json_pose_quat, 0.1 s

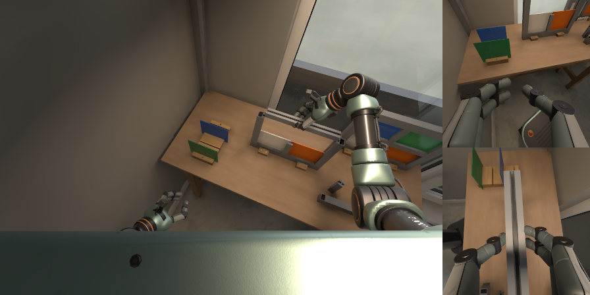R 575 -291 1069, 20 39 -90, 91 -42 2, 23, tips 0 -22 144, 12 19 146, -12 19 146. L 298 141 975, 64 -45 -62, -62 -78 -7, 18, tips 0 18 145, 12 -17 146, -12 -17 146. Base. Head 0 61. Camera 118 -1 1684, 48 0 -87, 0 -100 0
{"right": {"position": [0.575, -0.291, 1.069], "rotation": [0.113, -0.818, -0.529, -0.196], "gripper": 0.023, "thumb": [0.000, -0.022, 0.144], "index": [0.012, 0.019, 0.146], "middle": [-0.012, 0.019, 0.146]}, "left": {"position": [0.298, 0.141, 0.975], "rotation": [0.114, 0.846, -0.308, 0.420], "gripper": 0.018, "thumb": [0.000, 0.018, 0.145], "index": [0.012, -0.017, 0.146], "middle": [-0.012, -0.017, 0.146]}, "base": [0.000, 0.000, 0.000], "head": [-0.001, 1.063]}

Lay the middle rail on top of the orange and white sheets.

{"right": {"position": [0.575, -0.292, 1.059], "rotation": [0.112, -0.818, -0.529, -0.196], "gripper": 0.008, "thumb": [0.000, 0.012, 0.127], "index": [0.012, -0.009, 0.133], "middle": [-0.012, -0.008, 0.133]}, "left": {"position": [0.297, 0.141, 0.975], "rotation": [0.114, 0.846, -0.308, 0.421]}}
